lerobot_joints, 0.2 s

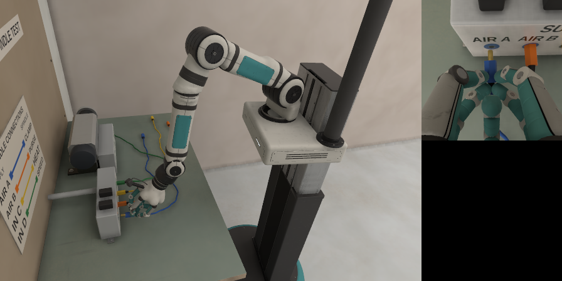R joints -18 56 115 14 -26 140, 595 150 70, 56 7 -83, -58 -68 -45, 16, tips 0 -20 147, 19 -6 147, 6 5 143, 12 -17 93, -7 -4 143. Torso joints 863. Base. Camera 479 903 904, -15 -82 -56, -99 14 7
{"j1.pos": -18.2, "j2.pos": 56.5, "j3.pos": 115.0, "j4.pos": 13.7, "j5.pos": -26.0, "j6.pos": 140.0, "grip.pos": 10, "thumb_x.pos": 0.0, "thumb_y.pos": -20.5, "thumb_z.pos": 146.7, "index_x.pos": 19.2, "index_y.pos": -6.5, "index_z.pos": 146.9, "middle_x.pos": 5.6, "middle_y.pos": 4.9, "middle_z.pos": 142.8, "ring_x.pos": 12.1, "ring_y.pos": -16.7, "ring_z.pos": 93.4, "little_x.pos": -7.0, "little_y.pos": -3.7, "little_z.pos": 143.2, "t1.pos": 863.2, "forward.pos": 0.0, "left.pos": 0.0, "turn_left.pos": 0.0}

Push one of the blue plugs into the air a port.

{"j1.pos": -18.0, "j2.pos": 55.5, "j3.pos": 112.5, "j4.pos": 19.0, "j5.pos": -17.9, "j6.pos": 134.7, "grip.pos": 8, "thumb_x.pos": 0.0, "thumb_y.pos": -20.4, "thumb_z.pos": 146.7, "index_x.pos": 19.1, "index_y.pos": -6.5, "index_z.pos": 147.0, "middle_x.pos": -1.4, "middle_y.pos": -0.8, "middle_z.pos": 137.1, "ring_x.pos": 12.1, "ring_y.pos": -17.1, "ring_z.pos": 94.0, "little_x.pos": 1.6, "little_y.pos": 1.1, "little_z.pos": 136.7, "t1.pos": 863.2, "forward.pos": 0.2, "left.pos": 0.0, "turn_left.pos": 0.0}
